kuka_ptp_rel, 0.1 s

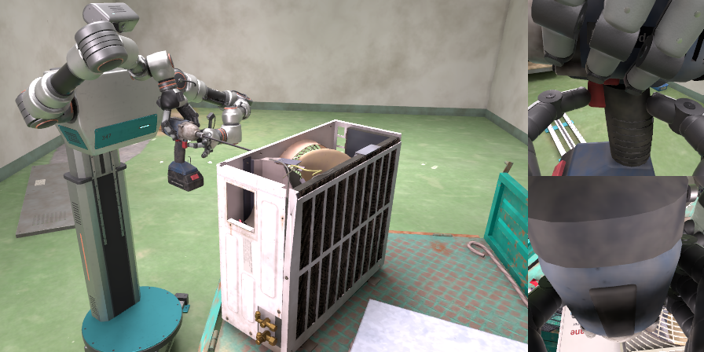R joints 122 0 -88 135 99 -82 49, 322 80 1157, 33 3 -94, 6 100 5, 57, tips 0 -38 145, 23 32 147, 0 36 147, -23 34 147. L joints 17 68 -33 143 152 -33 7, 314 89 1114, -8 -99 9, -100 8 0, 43, tips 0 33 134, 23 -96 134, 0 -27 138, -23 -96 134. Torso joints 749. Base. Camera 1362 -867 1583, -55 74 -39, 80 60 1

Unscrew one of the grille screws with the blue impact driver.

R: PTP_REL {A1 -0.05, A2 0.05, A3 -0.06, A4 -0.04, A5 -0.04, A6 0.02, A7 -0.09}
R: GRIP(41.9)
L: PTP_REL {A1 0.08, A2 -0.07, A3 -0.06, A4 -0.09, A5 -0.06, A6 -0.04, A7 0.08}
L: GRIP(28.2)
L: SET_index({index_x 0.0, index_y 1.9, index_z 1.2})
L: SET_ring({ring_x 0.0, ring_y 1.9, ring_z 1.2})
